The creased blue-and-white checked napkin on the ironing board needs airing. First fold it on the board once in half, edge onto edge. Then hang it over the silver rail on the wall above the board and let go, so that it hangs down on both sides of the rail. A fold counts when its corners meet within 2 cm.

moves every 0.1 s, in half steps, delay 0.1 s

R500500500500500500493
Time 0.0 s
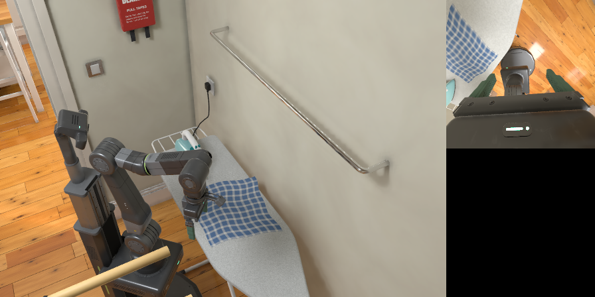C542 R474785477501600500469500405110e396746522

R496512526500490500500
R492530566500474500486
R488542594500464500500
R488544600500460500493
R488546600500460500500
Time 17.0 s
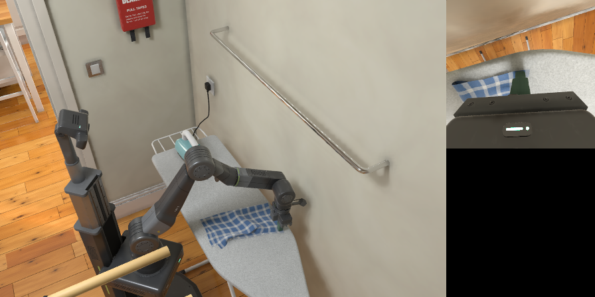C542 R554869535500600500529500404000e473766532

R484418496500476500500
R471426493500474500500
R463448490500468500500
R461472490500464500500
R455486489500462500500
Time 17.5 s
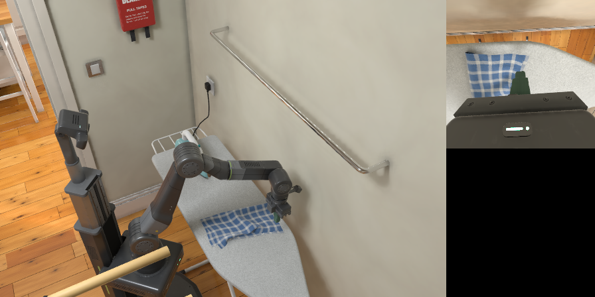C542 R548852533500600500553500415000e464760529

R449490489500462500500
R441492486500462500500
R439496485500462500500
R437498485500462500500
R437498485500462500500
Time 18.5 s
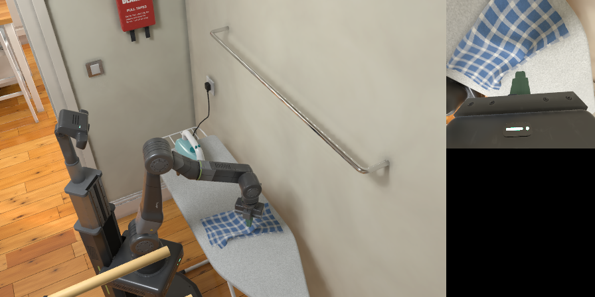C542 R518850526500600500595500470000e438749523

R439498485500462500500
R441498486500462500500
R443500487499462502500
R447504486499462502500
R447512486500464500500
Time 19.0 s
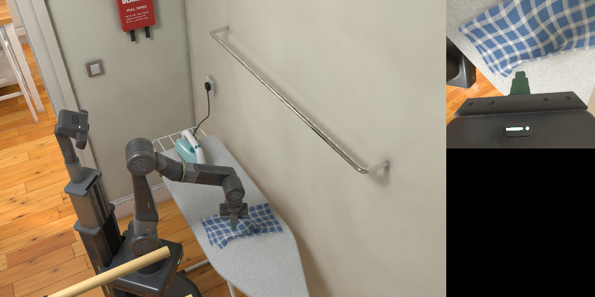C542 R503850522500600500600500505000e424746520

R438534483500468500500
R432550481500472500500
R454538487500484500500
hold
R498500499
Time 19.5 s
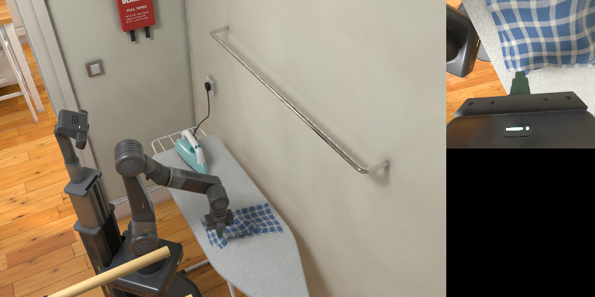C542 R489859519500600500596500528000e415745518

hold
R500502500
R500522500
R500542500
R500544500
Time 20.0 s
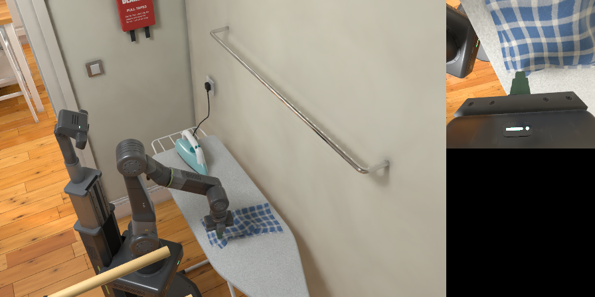C542 R489862519500600500596500528000e416745518

R498536499
R498526499
R500516500
R496508499
R492502499
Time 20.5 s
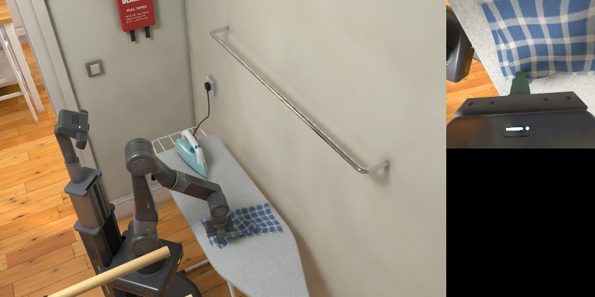C542 R489869519500600500596500528000e424746520

R485500501
R480500503
R478500502
R478500502
R478500502
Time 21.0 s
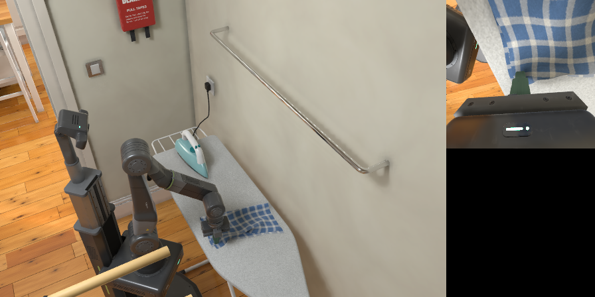C542 R485870519500600500596500528000e420745519

R478500502
R487500501
R496500500
hold
hold
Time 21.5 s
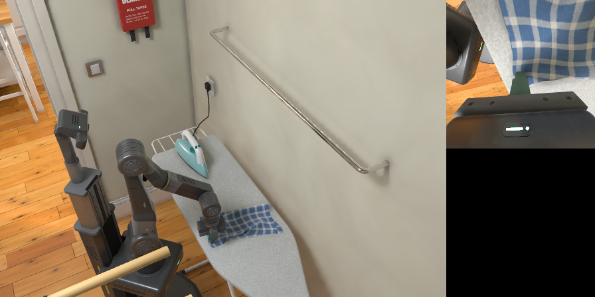C542 R481870520500600500596500528000e417745518

R500468500
R502436501
R512424502
R528434506
R558452516500502500500
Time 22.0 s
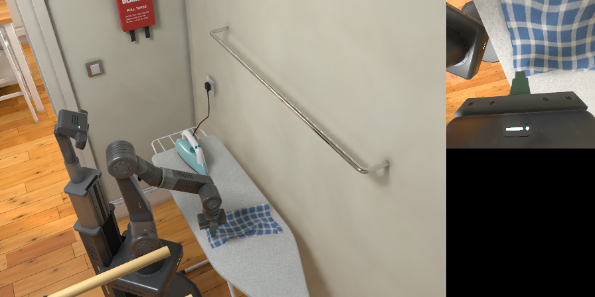C542 R483857520500600500596500528000e409745516

R586472522500504500500
R600488525499506502500
R600496525500506500500
R599498527500504500500
R599500527501504498500
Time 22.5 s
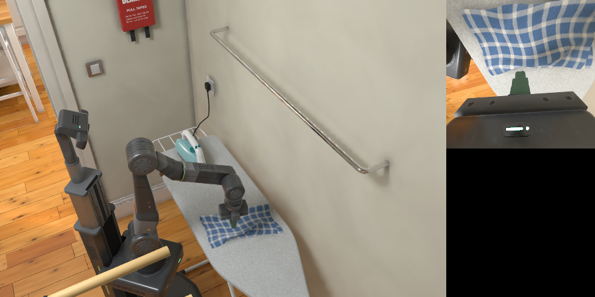C542 R506852526500600500597500524000e425746520

R599506527501506498500
R592516522501506498500
R568538517500504500500
R539560510
R516564504
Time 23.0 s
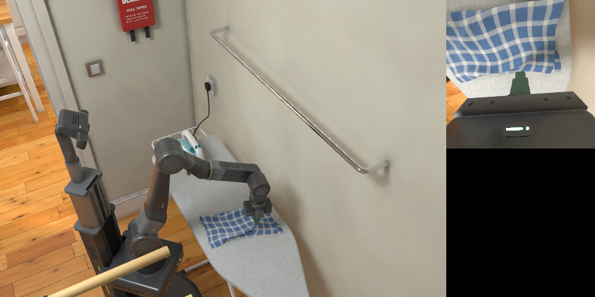C542 R529857532499600500598501520000e448752527

R503556499
R496542499501500498500
R498528499
R501514498501496498500
R502504494500492500500
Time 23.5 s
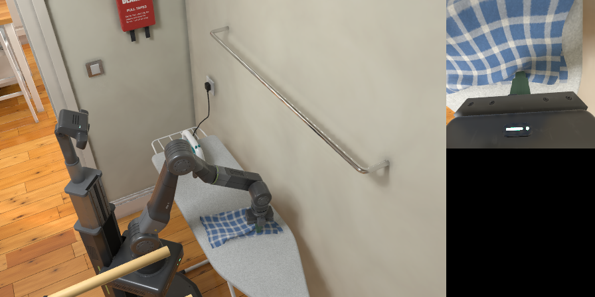C542 R530869533500600500598500520000e456756529

R506502489500486500500
R511502487500480500500
R512502485500476500500
R511502487500476500500
R508502490
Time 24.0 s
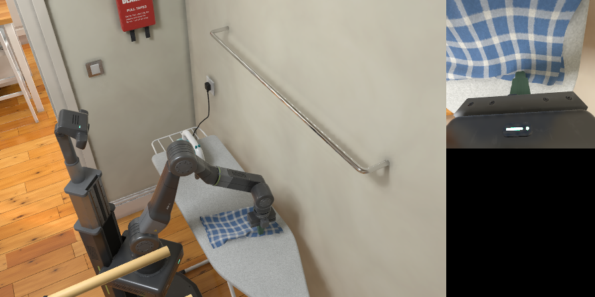C542 R533869530500600500593500536000e458756528

hold
hold
hold
R504502495500492500500
R509502493500484500500
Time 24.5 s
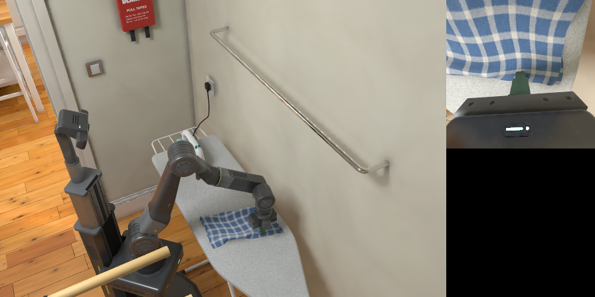C542 R534869529500600500592500540000e459757528

R512502492500482500500
R510498491500484500500
R507480494500490500500
R501458498500498500526
R500438504501508498500
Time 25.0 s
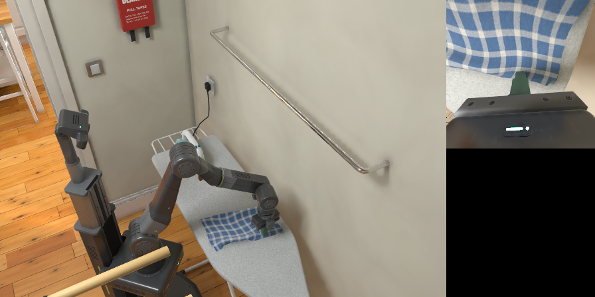C542 R536867528499600500586500551000e460758527

R501432513501516498540
R512446537500522500540
R523464564498526499540
R531480582497528501530
R531486582500526500500
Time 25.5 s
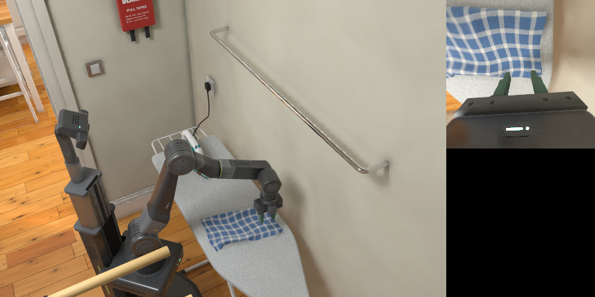C542 R540854538500600500594500535053e456756529

R519492552502516501500
hold
R498498499
hold
R491500496501500498506
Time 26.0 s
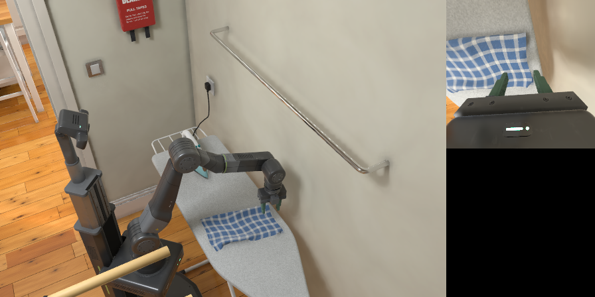C542 R544853547500600500597500525055e460758534

R458500482
R423500466500500500513
R404498459
R402500461500500500506
R402500461
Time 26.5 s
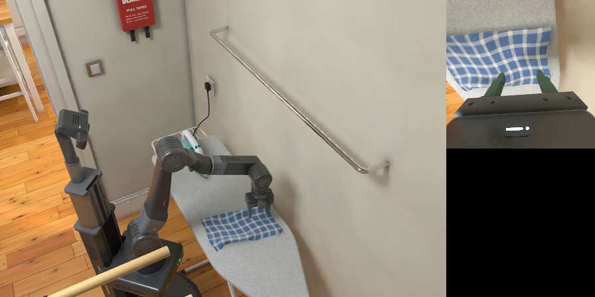C542 R528853541500600500597500525074e449753530

R402500459500500500507
R402500459
R406504460499500502504
R415520465
R430540471
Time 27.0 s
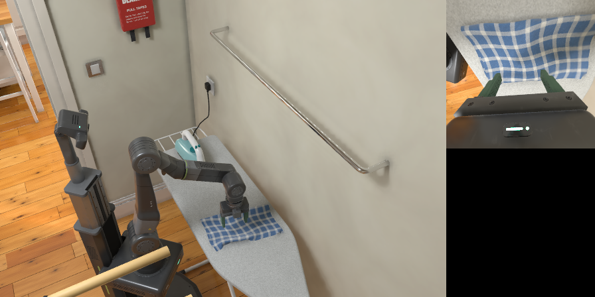C542 R503854530500600500597500525085e427746522

R458560482
R486568492500500500500
R500554500
R500532500
R499514502
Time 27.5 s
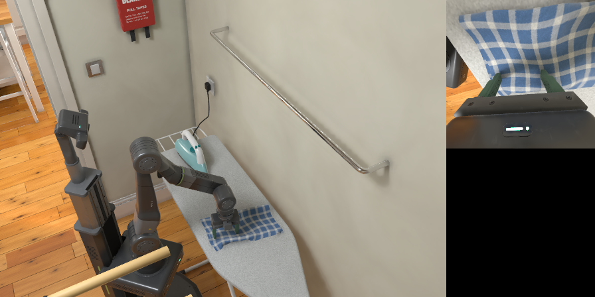C542 R495869527500600500597500525085e428746522

R496504505
R494500511
R492500514
R494500517
R494500517
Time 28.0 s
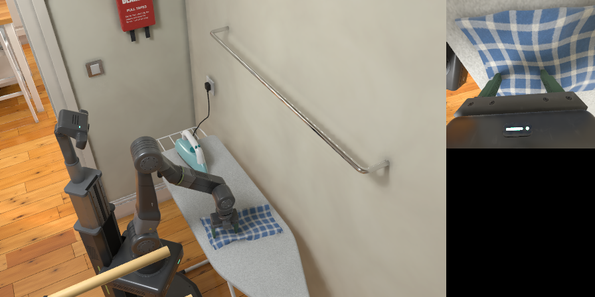C542 R494870530500600500597500525085e429747523

hold
hold
hold
hold
R500466500
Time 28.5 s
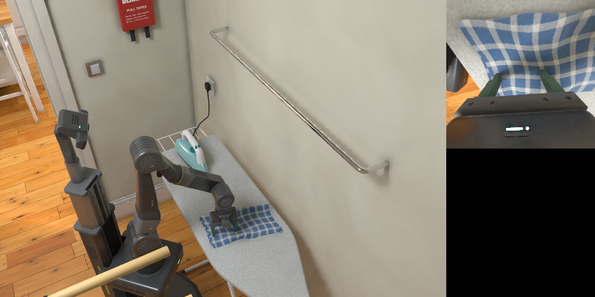C542 R494870531500600500597500525085e428747523

R502432501500500500497
R515420506
R536430512500500500492
R569456520
R593482527500500500493
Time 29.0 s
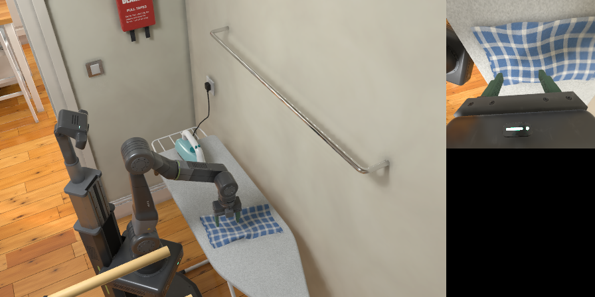C542 R499853533500600500597499525077e421745521

R606500532
R607504534500500500493
R605506533
R603508533500500500492
R604510531
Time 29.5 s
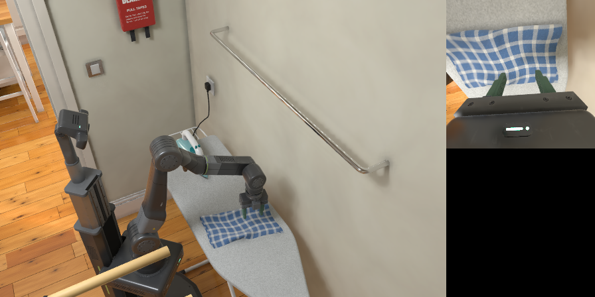C542 R527853542500600500597500525055e444751529

R597510531501500498500
R559506518
R519500505
hold
hold
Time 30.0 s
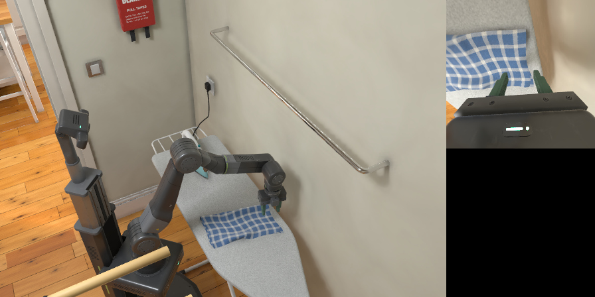C542 R544855547500600500597500525055e461759534

hold
hold
hold
R496496500
hold
